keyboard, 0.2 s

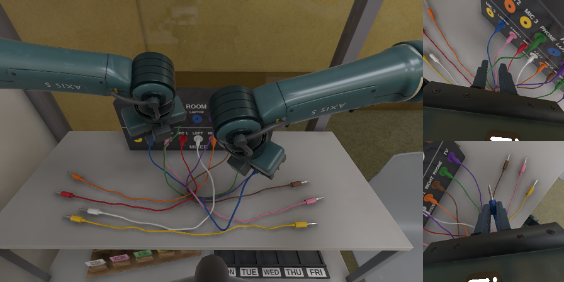R 102 333 296, 35 87 35, 72 -1 -70, 13. L -133 314 373, -23 88 42, 87 0 48, 22. Base. Head 0 41. Camera 1283, 0 66 75, 100 0 0

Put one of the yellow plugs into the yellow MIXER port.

R> a33 r11 w27 q7 x13 L> a36 f18 s22 q8
